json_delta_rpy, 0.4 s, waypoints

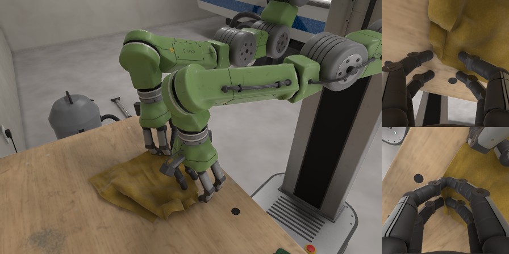R 622 -184 919, -6 13 -99, 90 44 0, 0, tips 18 -2 147, 18 7 148, -18 6 147, -18 -8 147. L 639 -55 896, -7 0 -100, 6 -100 0, 36, tips 18 26 146, 18 -26 146, -18 -26 146, -18 26 146. Camera 943 247 1364, -56 -59 -58, -71 70 -3

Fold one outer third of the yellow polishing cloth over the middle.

{"right": {"position": {"x": 0.8, "y": -0.6, "z": -0.3}, "thumb": {"thumb_x": 0.0, "thumb_y": 31.7, "thumb_z": -22.3}, "index": {"index_x": 0.0, "index_y": -46.9, "index_z": -36.8}, "middle": {"middle_x": 0.0, "middle_y": -42.6, "middle_z": -33.6}, "ring": {"ring_x": 0.0, "ring_y": 43.6, "ring_z": -33.6}}, "left": {"position": {"x": -0.3, "y": -0.6, "z": -2.5}, "rotation": {"roll": -0.1, "pitch": 0.3, "yaw": 0.0}, "grip": 0.20, "thumb": {"thumb_x": 0.0, "thumb_y": -4.6, "thumb_z": -0.2}, "index": {"index_x": 0.0, "index_y": 6.6, "index_z": -0.4}, "middle": {"middle_x": 0.0, "middle_y": 5.3, "middle_z": -0.3}, "ring": {"ring_x": 0.0, "ring_y": -4.9, "ring_z": -0.3}}}
